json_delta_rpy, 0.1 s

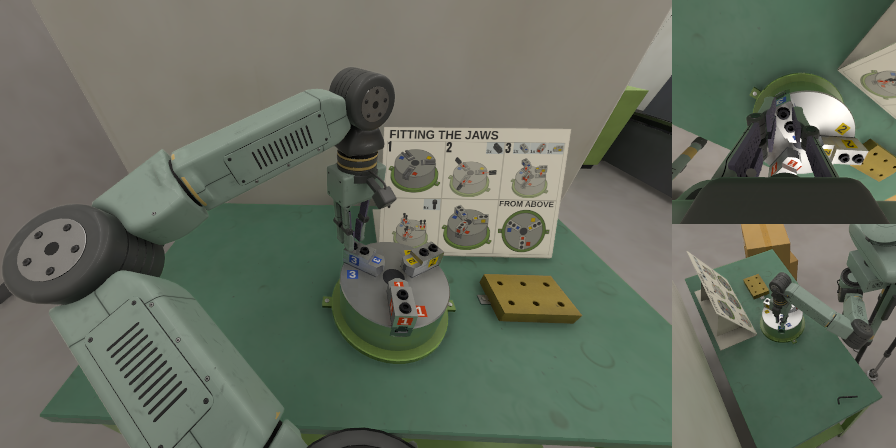R 612 75 156, 1 0 -100, 71 -70 0, 21. Base. Camera 239 20 485, 76 18 -63, 23 -97 0

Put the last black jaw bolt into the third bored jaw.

{"arm": {"position": {"x": 4.1, "y": 2.8, "z": 4.0}}}
